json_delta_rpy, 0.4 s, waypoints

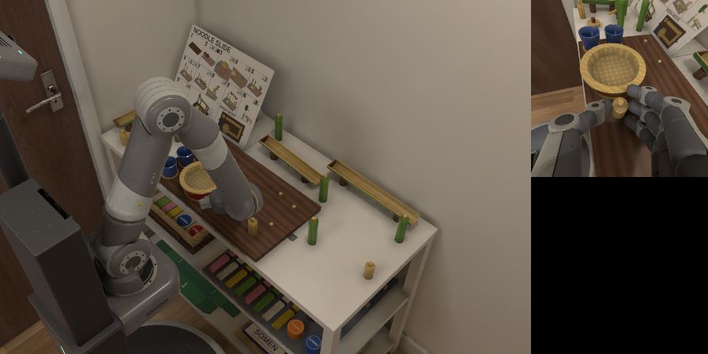R 447 96 77, 27 70 -66, 95 -32 5, 27, tips 0 -25 176, 30 20 178, 0 25 179, -30 21 178. Base. Camera -287 -853 1371, 49 50 -71, 71 -70 0

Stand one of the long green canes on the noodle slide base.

{"arm": {"position": {"x": 9.4, "y": -22.3, "z": 39.1}, "rotation": {"roll": -0.6, "pitch": -0.6, "yaw": 0.1}, "grip": 0.29, "thumb": {"thumb_x": 0.0, "thumb_y": -9.5, "thumb_z": 0.0}, "index": {"index_x": 0.0, "index_y": 11.7, "index_z": 0.0}, "middle": {"middle_x": 0.0, "middle_y": 7.4, "middle_z": -1.0}, "ring": {"ring_x": 0.0, "ring_y": 10.7, "ring_z": 0.0}}, "base": {"forward": 0.6, "left": 0.0, "turn_left": 0.0}}
